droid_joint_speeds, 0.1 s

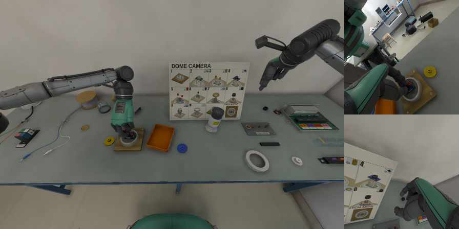R joints 81 61 -51 94 49 -86 53, 632 -387 902, 1 -1 -100, 87 -49 1, 20, tips 14 23 125, 15 70 126, 6 44 74, -10 41 66, -21 39 59. L joints 102 39 -97 84 113 -108 -139, 479 193 780, 1 -2 -100, 99 -10 1, 4, tips 17 -37 125, 24 -54 125, 7 -59 126, -10 -43 56, -22 -42 51. Torso joints 143. Base. Head 0 32. Camera 202 1 1177, 68 0 -74, 0 -100 0

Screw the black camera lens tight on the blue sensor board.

[0.00, 0.00, 0.00, -0.01, 0.00, 0.00, 0.00, 0.80, 0.000, 0.000, 0.000, 0.000, 0.000, 0.000, 0.000, 0.000, 0.000, 0.000, 0.000, 0.000, 0.000, 0.000, 0.000, 0.00, -0.01, 0.00, -0.01, 0.00, 0.00, 0.00, 1.00, 0.000, 0.000, 0.000, 0.000, 0.000, 0.000, 0.000, 0.000, 0.000, 0.000, 0.000, 0.000, 0.000, 0.000, 0.000, 0.000, 0.000, 0.000, 0.00, 0.00, 0.00]
